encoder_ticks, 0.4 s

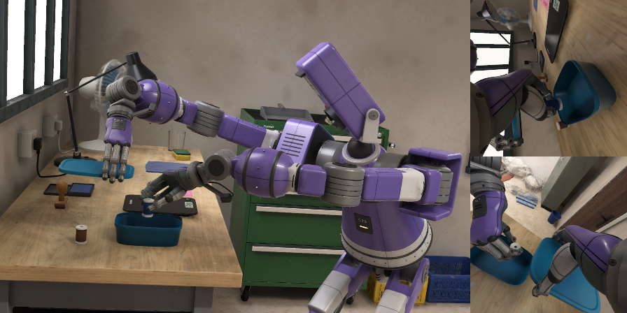R joints -26 124 75 51 124 -80 -51, 621 -416 171, 3 -2 -100, 70 71 1, 96, tips 16 -11 122, 22 113 120, 2 114 123, -15 117 118. L joints 131 -15 -91 58 96 -30 -68, 576 -346 95, 68 -40 -62, 51 86 0, 10, tips 16 -33 124, 22 -58 125, 4 -57 125, -12 -54 122. Torso joints 239. Camera 1571 650 516, -79 -59 -19, -61 79 9
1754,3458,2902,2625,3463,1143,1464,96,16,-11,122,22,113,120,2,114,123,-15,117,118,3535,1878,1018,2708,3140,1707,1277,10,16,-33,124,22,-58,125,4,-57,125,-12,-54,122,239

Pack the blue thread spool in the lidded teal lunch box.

1754,3457,2902,2626,3462,1143,1465,95,14,38,123,21,95,126,4,93,126,-13,101,124,3471,1864,1010,2674,3122,1732,1234,0,17,-51,118,21,-46,120,4,-52,123,-13,-52,122,239
